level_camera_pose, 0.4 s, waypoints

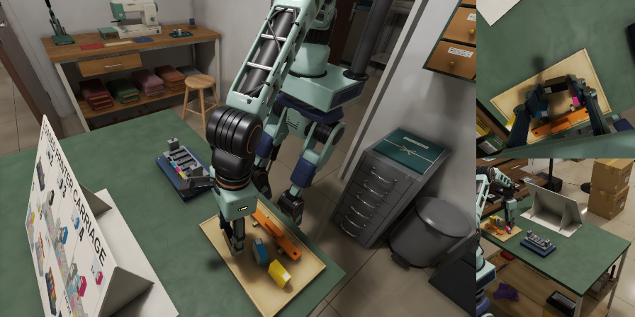R 0 478 291, -1 100 -1, -39 0 92, 62. Base. Camera 530, 2 65 76, 100 -4 0
R500619323499600499461500592062 B500500500

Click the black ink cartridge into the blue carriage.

R500620323499600499461500592022
